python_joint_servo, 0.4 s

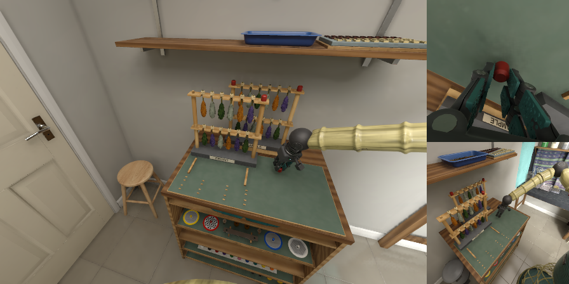R joints 117 41 48 109 85 48 -129, 783 -179 60, 33 9 -94, -28 96 0, 22. Torso joints 645. Camera 135 17 648, 78 17 -60, 21 -98 0
arm.servo_j([2.037, 0.715, 0.841, 1.906, 1.487, 0.846, -2.243])
arm.gripper.move(0.022)
torso.move(0.645)

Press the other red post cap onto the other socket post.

arm.servo_j([2.145, 0.629, 0.881, 1.918, 1.604, 0.992, -2.199])
arm.gripper.move(0.010)
